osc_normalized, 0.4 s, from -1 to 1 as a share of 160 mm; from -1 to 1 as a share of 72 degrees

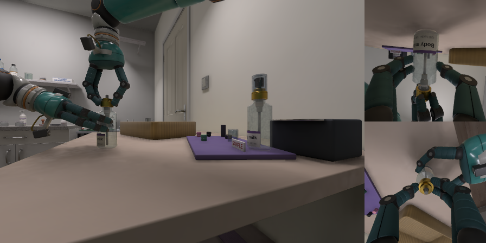R 614 -26 977, 1 0 -100, 47 88 0, 23, tips 0 -20 146, 12 18 146, -12 20 147. L 617 -22 914, -8 -92 -37, 100 -8 0, 42, tips 0 29 145, 12 -30 146, -12 -29 146. Base. Head -25 0. Camera 170 -38 921, 90 -43 0, -43 -90 0

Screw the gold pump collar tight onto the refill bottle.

[0.008, 0.003, -0.004, 0.000, -0.001, 0.190, 0.48, 0.000, -0.052, 0.003, 0.000, 0.049, 0.005, 0.000, 0.048, 0.004, 0.000, 0.000, 0.000, 0.000, 0.000, 0.000, 0.57, 0.000, 0.000, 0.000, 0.000, 0.000, 0.000, 0.000, 0.000, 0.000, 0.000, 0.000, 0.000, 0.000, 0.000]
